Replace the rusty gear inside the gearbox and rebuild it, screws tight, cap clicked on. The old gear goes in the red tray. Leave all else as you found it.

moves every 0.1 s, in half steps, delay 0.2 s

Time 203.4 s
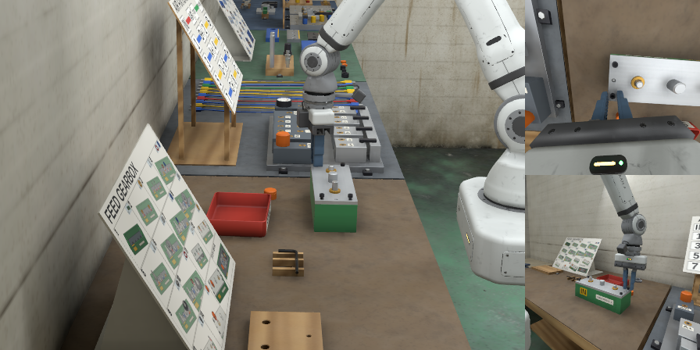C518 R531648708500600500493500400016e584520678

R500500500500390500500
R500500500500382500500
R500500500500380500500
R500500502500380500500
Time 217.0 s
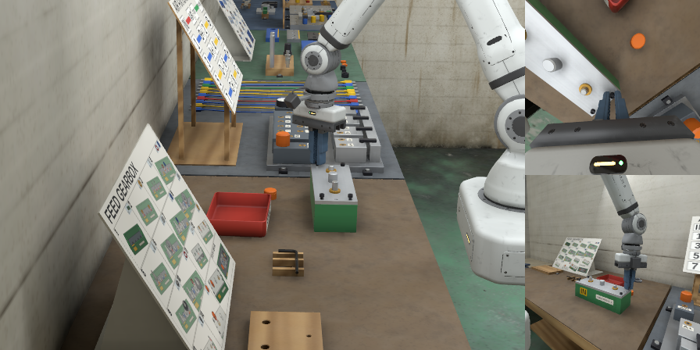C518 R531648708501600500411501546008e584519678

R498496498500380500500
R498496498500380500500
R500498498498390500500
R500498498498432500500
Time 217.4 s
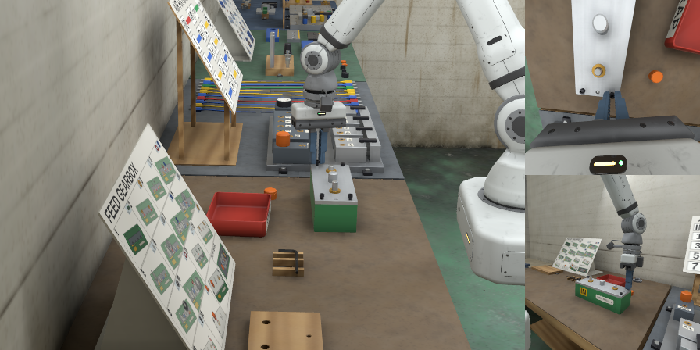C518 R531647708500600501409501459008e585519678

R500500500500476500500
hold
hold
R500502500
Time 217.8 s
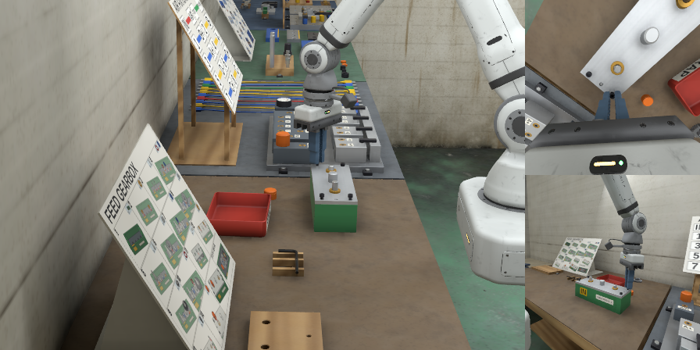C518 R531647708500600500433500426008e585519678

R500504500500500500514
hold
hold
hold
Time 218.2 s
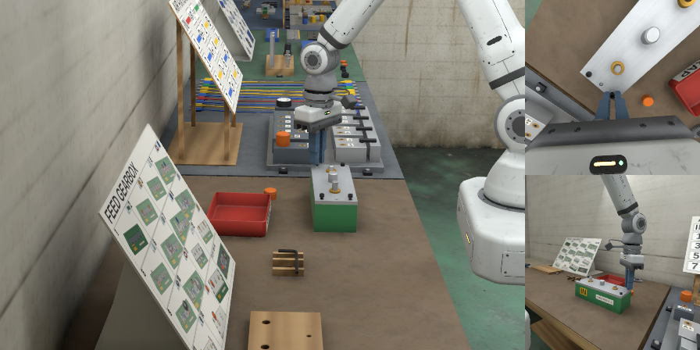C518 R531648708500600500433500426012e584519678

hold
hold
R500488500
R500478500
R500476500500508500500
